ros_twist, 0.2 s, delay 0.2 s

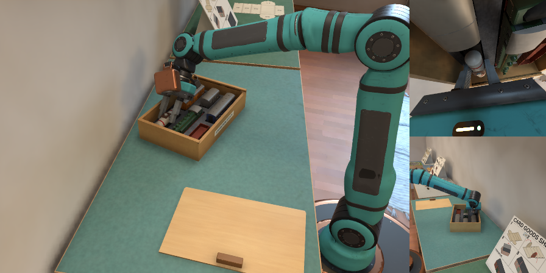R 692 -79 43, 20 60 -78, -95 31 0, 31. Camera 409 764 684, 15 -76 -63, -98 -20 1

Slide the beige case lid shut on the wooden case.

twist: {linear: {x: 0.001, y: 0.000, z: 0.103}, angular: {x: 0.00, y: 0.00, z: 0.00}}
gripper: {position: 0.031}
